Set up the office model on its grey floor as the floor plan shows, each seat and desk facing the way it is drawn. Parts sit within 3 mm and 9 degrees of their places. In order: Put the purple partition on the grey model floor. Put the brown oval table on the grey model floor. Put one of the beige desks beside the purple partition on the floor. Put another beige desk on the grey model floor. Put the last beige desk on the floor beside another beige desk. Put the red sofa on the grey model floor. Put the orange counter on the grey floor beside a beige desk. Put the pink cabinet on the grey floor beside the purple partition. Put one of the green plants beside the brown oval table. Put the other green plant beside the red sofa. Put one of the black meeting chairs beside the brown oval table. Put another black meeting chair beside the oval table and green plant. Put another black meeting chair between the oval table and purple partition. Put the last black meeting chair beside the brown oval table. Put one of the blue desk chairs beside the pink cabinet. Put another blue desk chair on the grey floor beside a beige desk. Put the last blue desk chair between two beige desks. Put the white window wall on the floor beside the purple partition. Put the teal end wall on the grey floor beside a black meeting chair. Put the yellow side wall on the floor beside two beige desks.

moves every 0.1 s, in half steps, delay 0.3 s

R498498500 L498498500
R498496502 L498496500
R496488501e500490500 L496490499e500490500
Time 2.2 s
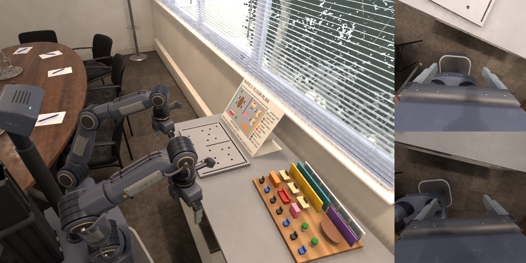C538 R490667366500600500560500420110e421640346 L462679459500600500560500420110e388647462

R496480501e498480500 L496480501e498478502
R496470499e498470500 L496470501e498470502
R498464500e500464500 L498464500e500464500
R498454500e502458500 L498454500e502458498
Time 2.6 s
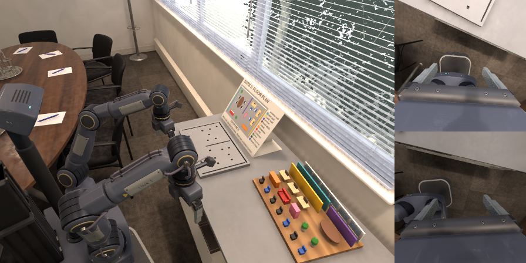C538 R490665366500600500560500420110e421638346 L462676459500600500560500420110e388644462

R496446499e504456501 L498448500e504458499
R496446501e504458503 L498448500e504460499
R498450502e504458503 L498450502e502460498
R498454500e502458500 L496454501e500458500
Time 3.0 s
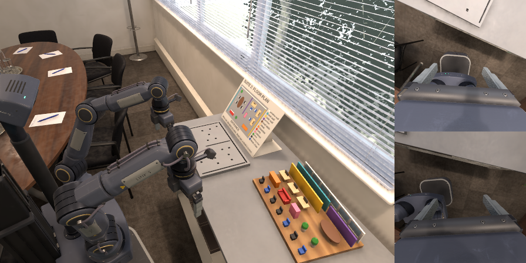C538 R490655366500600500560500420110e422630346 L462667459500600500560500420110e389636462

R498458500e500460500 L496458499e500460500
R496460501e498458500 L498460500e500458500
R496460501e500458500 L498460500e500458500
R498456500e502460500 L496456501e500460500
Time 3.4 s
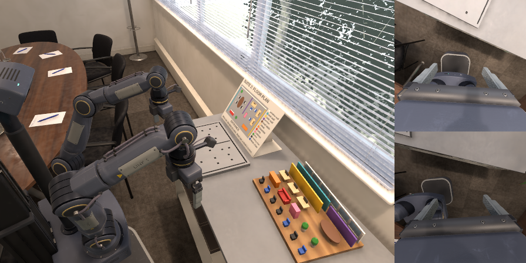C538 R490645366500600500560500420110e422620346 L462657459500600500560500420110e389627462

R498456500e502458500 L496456501e500458500
R496458501e500460500 L496458499e500460500
R496458501e500458500 L498458500e500460500
R496458499e500460500 L498458500e502460500
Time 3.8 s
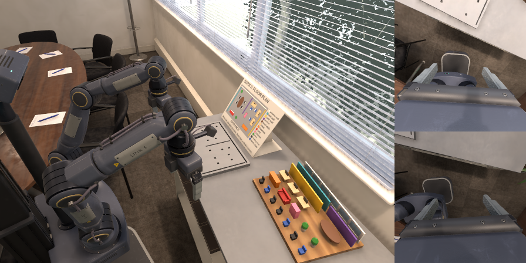C538 R490636366500600500560500420110e422611346 L462648459500600500560500420110e389618462

R498458500e500458500 L496460501e500458502
R498456500e500458500 L496458501e498458502
R496458501e500460500 L496458501e500460500
R496458501e500460500 L498458500e502462500
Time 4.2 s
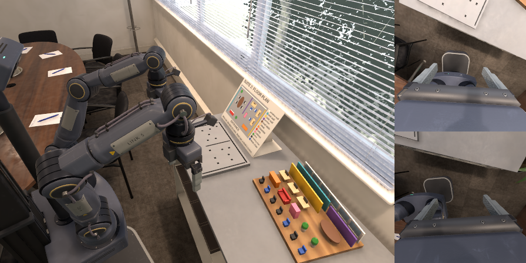C538 R490627366500600500560500420110e422602346 L462639459500600500560500420110e389609462

R496458499e500458500 L498458500e500460500
R498458500e500458500 L496458501e500458500
R498456500e502458500 L496456501e500458500
R496454501e500458500 L496456499e500458500
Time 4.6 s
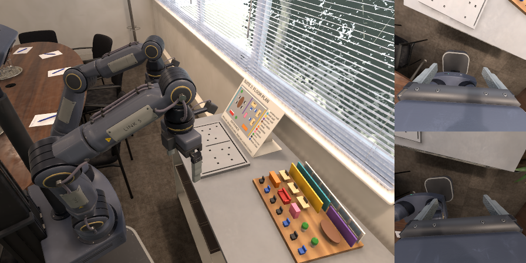C538 R490618366500600500560500420110e422593346 L462630459500600500560500420110e389600462

R496456501e500458500 L496458499e500458500
R496460499e498458500 L496458499e500458500
R496464499e496458499 L498464500e498456502
R496472501e494462499 L498474500e495460503
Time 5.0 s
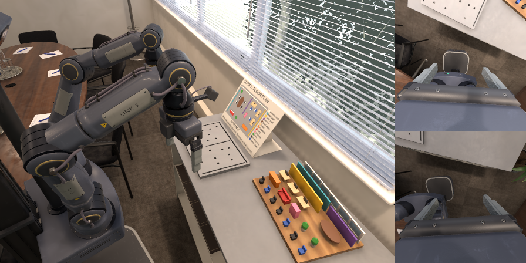C538 R490609366500600500560500420110e422584346 L462621459500600500560500420110e389590462

R496482501e498478500 L496484501e496476501
L496492501e500494500
hold
hold
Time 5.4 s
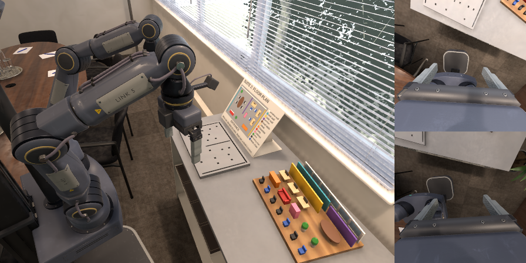C538 R490603366500600500560500420110e421576346 L462615459500600500560500420110e388582462

hold
L481498507
L461498517
L435496532
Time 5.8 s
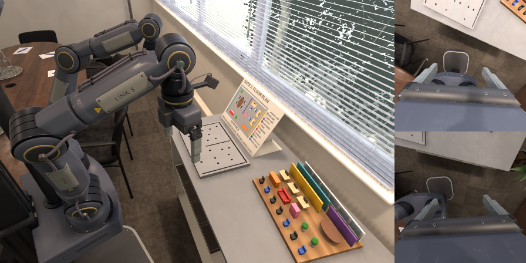C538 R490603366500600500560500420110e421576346 L462615459500600500560500420110e388583462

L416496541
L399496547
L390498550
L390498552
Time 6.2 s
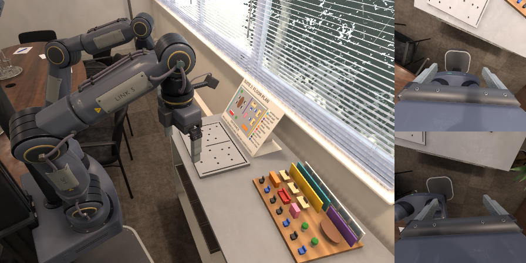C538 R490603366500600500560500420110e421576346 L450615465500600500560500420110e374577467

R498498500 L388498553
L388498553
L390498552
L388498551
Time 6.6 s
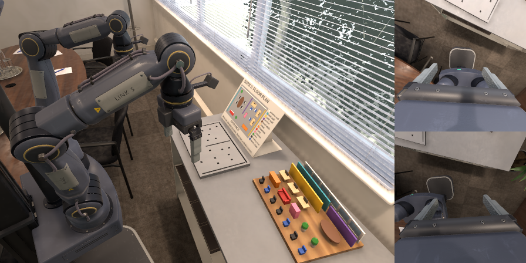C538 R490603366500600500560500420110e421576346 L426615476500600500560500420110e350574473

L392498550
L394498550
L401498545
L418498535
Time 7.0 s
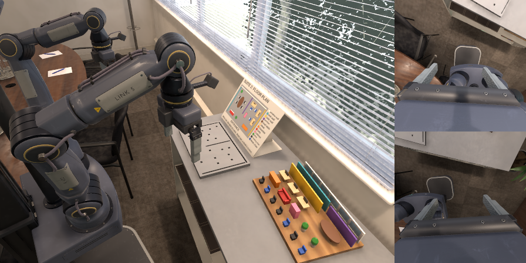C538 R490603366500600500560500420110e421576346 L403615488500600500560500420110e329577474

L435498530
L457498520
L472498512
L487498504
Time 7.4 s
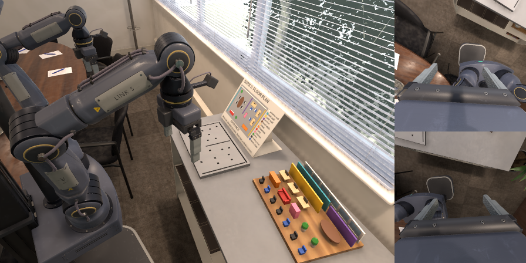C538 R489603366500600500560500420110e421576346 L385615496500600500560500420110e315582473

L494498501
hold
hold
hold
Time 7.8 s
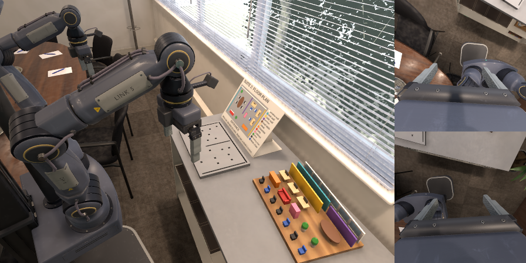C538 R490603366500600500560500420110e421576346 L381615498500600500560500420110e312583473

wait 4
B500499502
B501496509
B502492518
L500498498 B503487527
B504482536
B505479545
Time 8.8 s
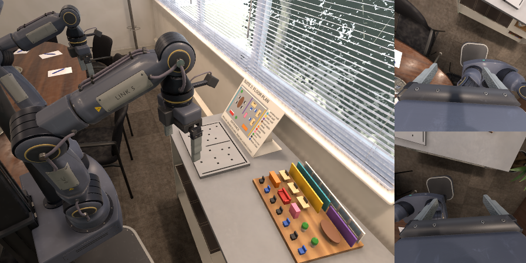C538 R491603367500600500561500421110e424576346 L380615497500600500562500421110e312583470

B506475554
B506472561
B507469566
B508467572
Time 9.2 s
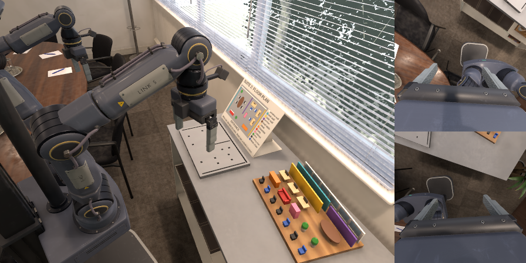C538 R501603377500600500570500429110e438576348 L375615493500600500570500429110e310583456

B509466574
B510464578
B510463581
B510463580
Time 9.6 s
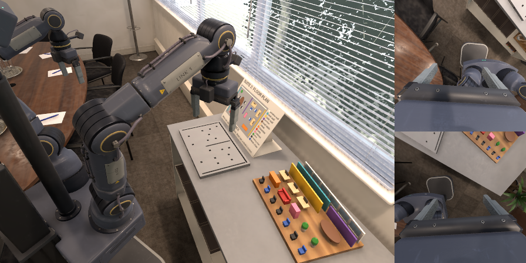C538 R514603396500600500583500445110e460576356 L368615484500600500584500445110e312583434

B510463580
B509464578
B508466574
B508466572
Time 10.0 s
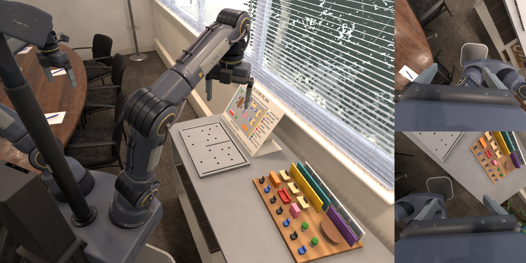C538 R525603423500600500594500467110e482576371 L361615472500600500594500467110e319583410

B508469567
B507472561
B506476553
B505479545
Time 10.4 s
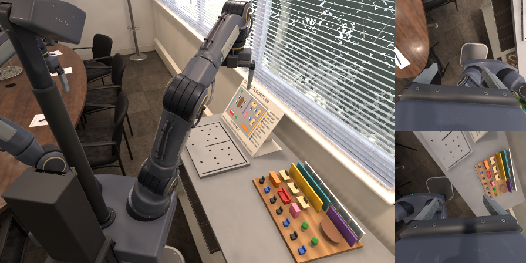C538 R529603449500600500599500489110e498576387 L358615460500600500599500489110e331583391

B504482538
B503487527
B502491519
B501496509
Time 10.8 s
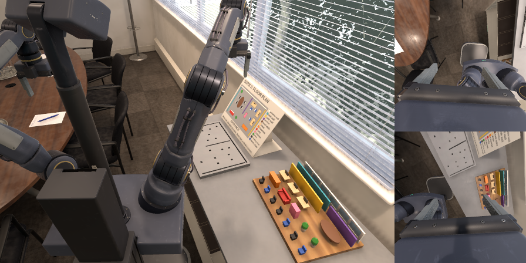C538 R528603467500600500600500504110e506576400 L358615452500600500600500504110e340583380

hold
hold
B500499500
B501494499
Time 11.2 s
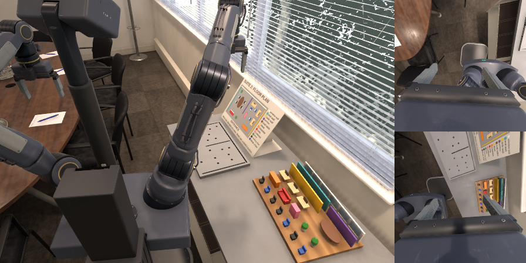C538 R527603472500600500600500509110e508576404 L358615450500600500600500509110e343583378

B502490497
B501491497
hold
hold
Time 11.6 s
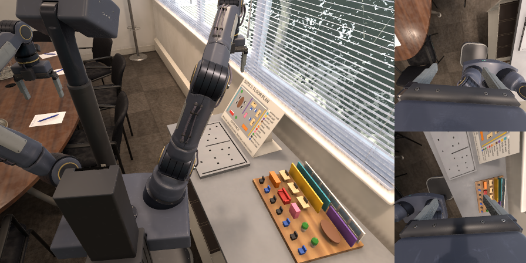C538 R528603472500600500600500509110e510576404 L359615450500600500600500509110e345583379

hold
hold
hold
hold
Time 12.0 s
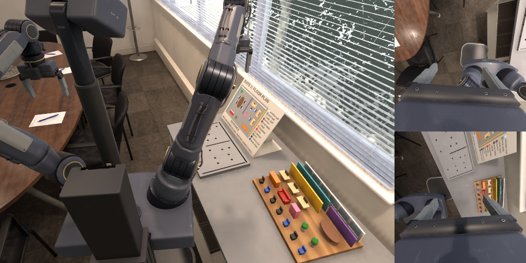C538 R531603472500600500600500508110e511576404 L361615451500600500600500508110e346583379

hold
R501500496500500500460
R512510489500500500460
R527524479500500500460
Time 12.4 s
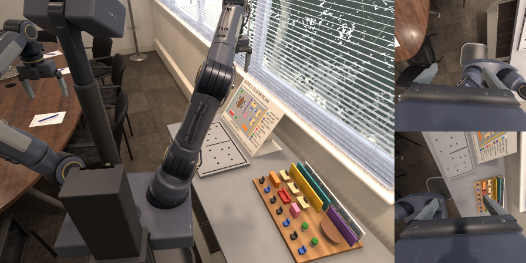C538 R530603472500600500600500508110e511576404 L361615451500600500600500508110e346583379

R547542464
R563558450500498500460
R575566442500498500460
R577568440500496500460
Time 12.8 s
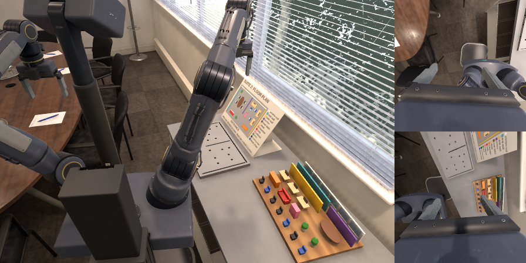C538 R534607470500600500600500509091e511576402 L361615451500600500600500508110e346583379

R579570438500496498463
R579572438500496498500
R579570440
R579570442500496500500
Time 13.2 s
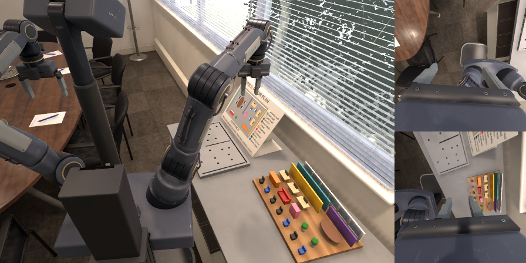C538 R553624456500600500599500511026e507576394 L361615451500600500600500508110e346583379

R579572440
R577570440500496498500
R579570440500496498500
R579570442500496498500
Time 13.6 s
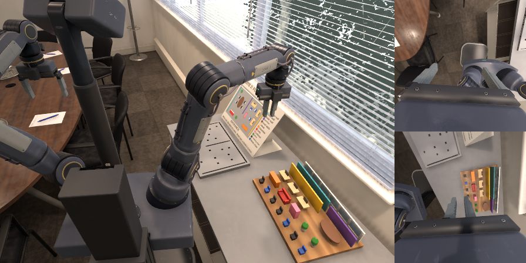C538 R570640443499600500599501514018e507576398 L361615450500600500600500508110e346583379

R579570442500496498500
R579570440500496498500
R579570440500496498500
R581572440500494500500
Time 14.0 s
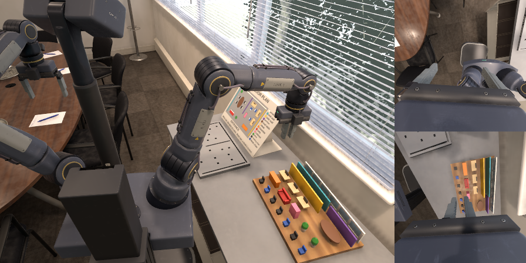C538 R587655429500600500599500517018e514578412 L361615450500600500600500508110e346583379

R580572442
R581574440500496498500
R579574442500496498500
R576572444500496498500
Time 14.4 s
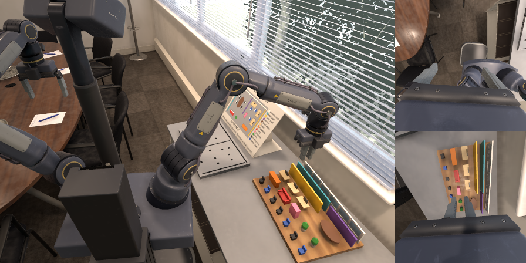C538 R605671416499600500598501520018e531589426 L361615451500600500600500508110e346583379

R579574442500496500500
R578572444500496500500
R576576446
R571578449502498498500
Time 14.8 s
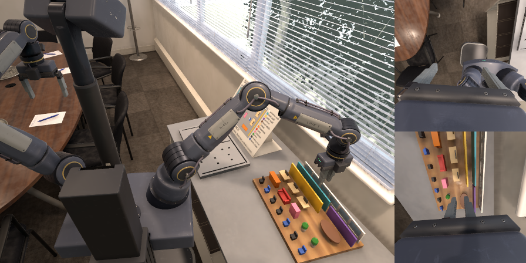C538 R622687403500600500597501523018e550607425 L361615451500600500600500508110e346583379

R560578458
R544570470
R524554483
R509534495
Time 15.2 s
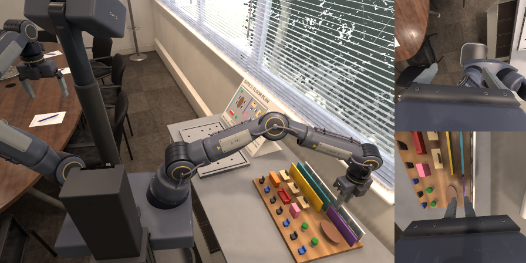C538 R637704392499600500597501524018e564631413 L362614450500600500600500508110e346583379

R502516502
hold
hold
hold
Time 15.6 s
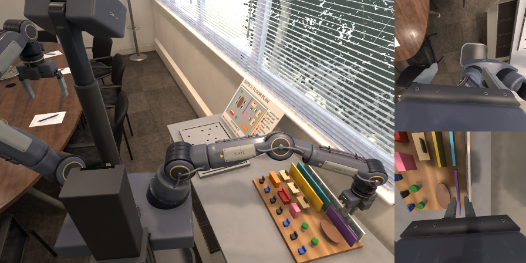C538 R641713389500600500597500524018e566640408 L361615450500600500600500508110e346583379

hold
hold
R496496501
hold
R498496500
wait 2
